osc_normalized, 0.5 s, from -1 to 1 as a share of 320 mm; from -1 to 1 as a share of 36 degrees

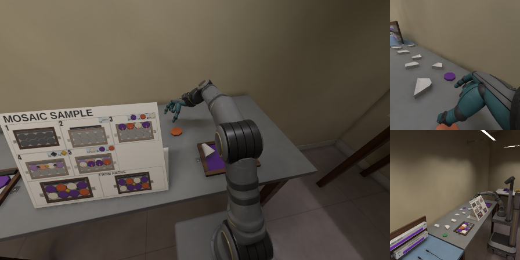R 558 148 932, -27 59 -76, 91 41 -1, 43, tips 13 1 105, 13 78 106, 6 36 62. Base. Head -12 44. Camera 20 141 1345, 70 -15 -69, -21 -98 0

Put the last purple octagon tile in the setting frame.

[0.240, 0.243, -0.069, -0.005, 0.002, -0.186, -0.07, 0.000, 0.000, 0.000, 0.000, 0.000, 0.000, 0.000, 0.000, 0.000, 0.000, 0.000, 0.000, 0.000, 0.000]
